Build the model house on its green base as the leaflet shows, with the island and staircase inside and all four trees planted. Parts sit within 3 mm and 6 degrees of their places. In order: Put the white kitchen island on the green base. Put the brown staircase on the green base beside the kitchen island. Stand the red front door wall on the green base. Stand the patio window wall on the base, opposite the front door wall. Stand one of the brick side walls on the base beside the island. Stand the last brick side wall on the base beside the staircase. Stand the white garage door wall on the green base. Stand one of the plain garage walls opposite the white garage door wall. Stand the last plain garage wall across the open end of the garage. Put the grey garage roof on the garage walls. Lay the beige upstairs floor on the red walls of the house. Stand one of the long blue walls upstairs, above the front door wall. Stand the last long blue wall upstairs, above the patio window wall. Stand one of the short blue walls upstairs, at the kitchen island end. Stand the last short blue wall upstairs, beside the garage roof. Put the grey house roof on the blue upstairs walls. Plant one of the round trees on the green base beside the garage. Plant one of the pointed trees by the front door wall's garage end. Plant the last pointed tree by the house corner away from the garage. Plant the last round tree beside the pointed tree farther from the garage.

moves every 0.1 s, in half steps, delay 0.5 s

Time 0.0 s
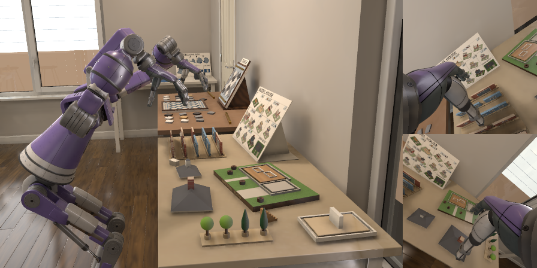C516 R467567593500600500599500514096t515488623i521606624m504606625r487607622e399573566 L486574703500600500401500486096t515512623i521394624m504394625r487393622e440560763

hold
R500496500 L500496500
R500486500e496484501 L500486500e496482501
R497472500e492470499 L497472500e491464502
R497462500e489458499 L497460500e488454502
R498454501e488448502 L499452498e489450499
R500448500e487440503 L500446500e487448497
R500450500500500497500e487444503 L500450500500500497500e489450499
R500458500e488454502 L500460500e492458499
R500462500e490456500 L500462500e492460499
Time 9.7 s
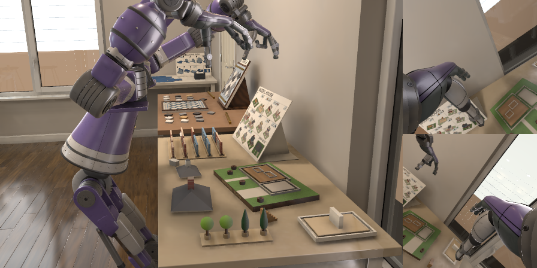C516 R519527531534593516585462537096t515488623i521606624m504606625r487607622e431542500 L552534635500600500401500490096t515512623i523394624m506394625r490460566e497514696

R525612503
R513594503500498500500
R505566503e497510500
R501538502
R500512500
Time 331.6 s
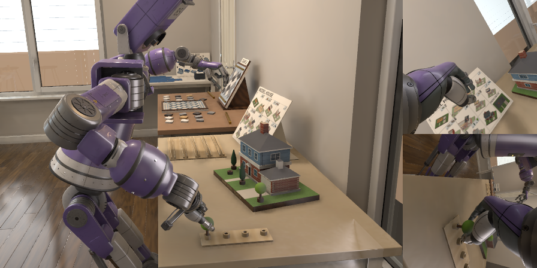C516 R498636509558577528456500590021t515522625i515571626m506543574r490540566e428551464 L519569701541591490412542522012t514467624i523439625m506439625r490460566e407554710

Ri501489498m500500497r500500497
Rm500500497r500500497
Rm500500497
Rm500500497r500500497
hold
R500498500m500500497r500501497
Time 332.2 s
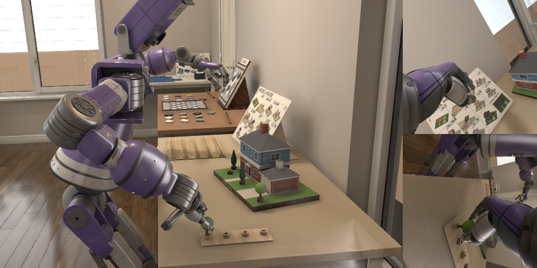C516 R498636509558577528456500590018t515524624i515569625m506543571r490540563e428551464 L519569701541591490412542522012t514467624i523439625m506439625r490460566e407554710

R500492500
R500480500
R500454500m500501498r500501499
R500436500
R498454501
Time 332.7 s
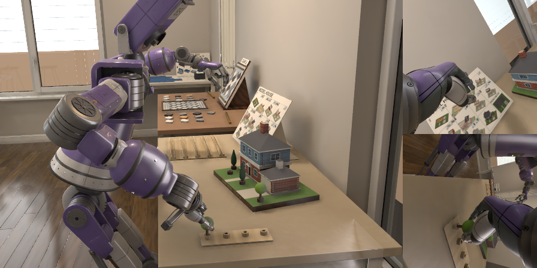C516 R498636509558577528456500590018t515524624i515569625m506543566r490541558e428551464 L519569701541591490412542522012t514467624i523439625m506439625r490460566e407554710

Rm500501499r500501499
R502498499
hold
hold
hold
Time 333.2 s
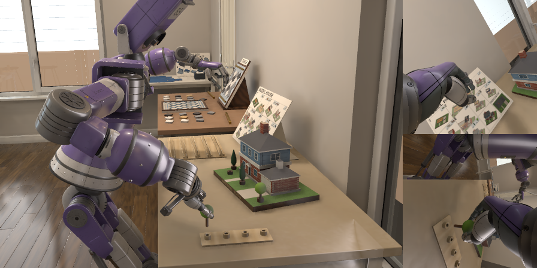C516 R498626509558577528456501590018t515524624i515569625m506544563r490542557e423548465 L519569701541591490412542522012t514467624i523439625m506439625r490460566e407554710

R507496531500498500500
R515492565500496500500
R522490593500496500500
R526488611500494500500
R525486619500492500500
R525486619500492500500
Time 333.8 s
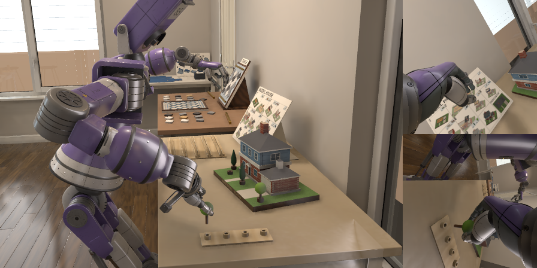C516 R498625509558577528456500590019t515524624i515569625m506545562r490543556e423548465 L519569701541591490412542522012t514467624i523439625m506439625r490460566e407554710

R526488621500494500500
R526488621500494500500
R526488621500492497500
R527488625500492497500e642526545
R526492621500494500500e639522560
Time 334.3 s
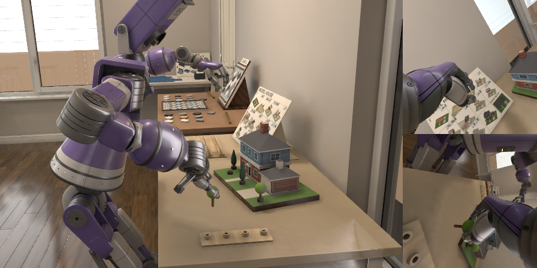C516 R504622538556577531451501587019t515524624i515569625m506545562r490543556e444549462 L519569701541591490412542522012t514467624i523439625m506439625r490460566e407554710

R527494619500494500500e627530574
R527496622500494500500
R527498619499494498500
R529502618499494498500
R527506619499494498500
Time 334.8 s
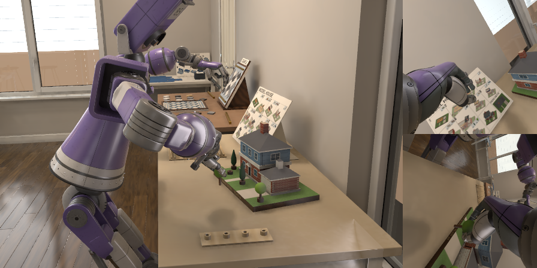C516 R510619568555577534446502584019t515524624i515569625m506545562r490543556e473555469 L519569701541591490412542522012t514467624i523439625m506439625r490460566e407555710

R526512608499494498500
R523520592499496498500
R518528563500496500500t500511497
R511530535500498500500
R506520513
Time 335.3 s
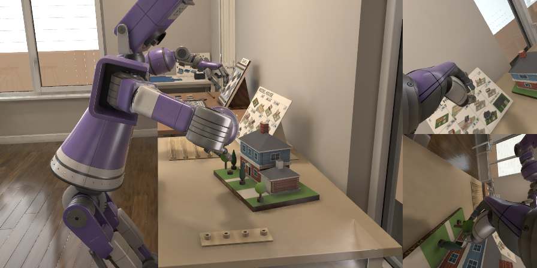C516 R518619605552577537440502580019t515524624i515569625m506545562r490543556e507566500 L519569701541591490412542522012t514467624i523439625m506439625r490460566e407554710

R503508503
hold
hold
hold
hold
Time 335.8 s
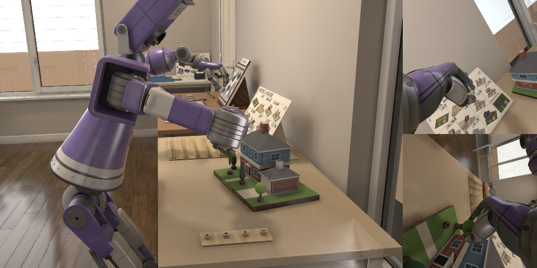C516 R522624623551577539437503578019t515524624i515569625m506545562r490543556e514571515 L519569701541591490412542522012t514467624i523439625m506439625r490460566e407554710

R502516499501500502500e500500500
R502532499503500503500
R502528499503500503500
R500516500
R502508499
R500508500
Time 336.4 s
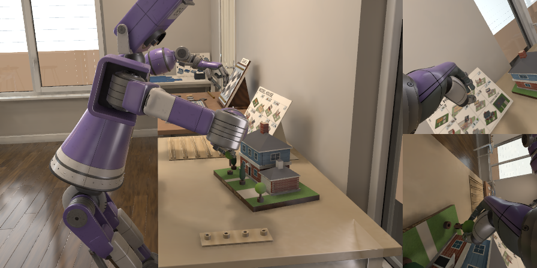C516 R522625623551577539437502578019t515524624i515569625m506545562r490543556e514571515 L519569701541591490412542522012t514467624i523439625m506439625r490460566e407554710

hold
hold
hold
hold
hold
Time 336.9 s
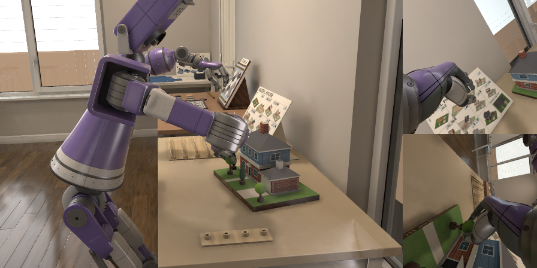C516 R522630623550577540437500578019t515524624i515569625m506545562r490543556e513573515 L519569701541591490412542522012t514467624i523439625m506439625r490460566e407554710

R500510500
R500520500
R500514500
hold
Ri501488497
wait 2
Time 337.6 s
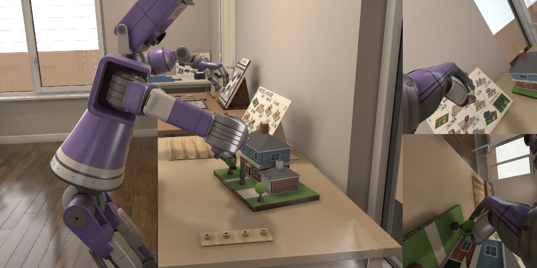C516 R522633623549577540437500578018t514524624i515569625m506545562r490543556e513574516 L519569701541591490412542522012t514467624i523439625m506439625r490460566e407554710

Rt501505499i501494499
Rt500501500i501500500
Rt500499500i500501500
Rt500498500i500502500
Rt500498500i500502500
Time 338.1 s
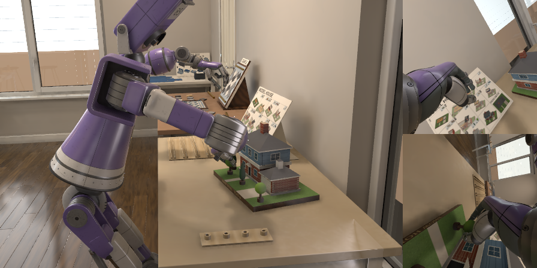C516 R522634623550577540437500578017t515525624i515568625m506545562r490543556e513575516 L519569701541591490412542522012t514467624i523439625m506439625r490460566e407554710

Rt500497500i500503500
Rt500493500i500507500m500499504r500498504
Ri500507500m500498507r500499505
Rm500499508r500499506
Rm500500506r500499506
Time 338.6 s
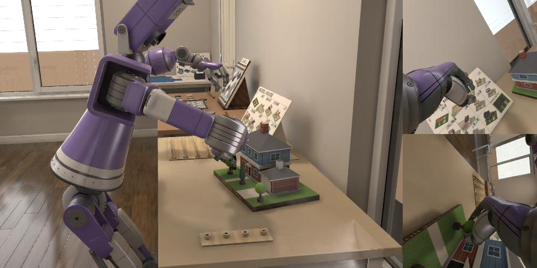C516 R522633623550577540437500578020t515523624i515571625m506545562r490543556e513575516 L519569701541591490412542522012t514467624i523439625m506439625r490460566e407554710

Rm500500505
Rr500499503
R497496497
R491484492r500500501
R480468485
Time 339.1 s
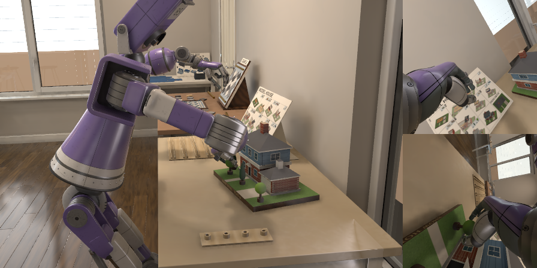C516 R522633623550577540437500578030t515516624i515579625m506544571r490541563e513575516 L519569701541591490412542522012t514467624i523439625m506439625r490460566e407554710

R468452477
R471456477
R483476485
R493490495
hold
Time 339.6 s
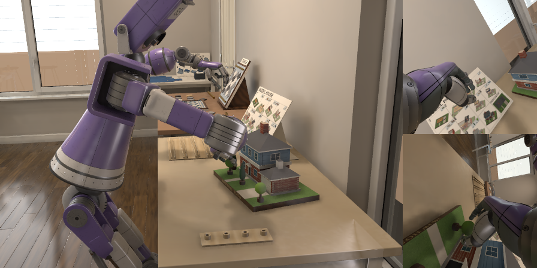C516 R520630621550577540437500578031t515515624i515579625m506543574r490540566e512574513 L519569701541591490412542522012t514467624i523439625m506439625r490460566e407554710

hold
hold
R506488472499512506500
R511474444500524510500
R516462418503534516500
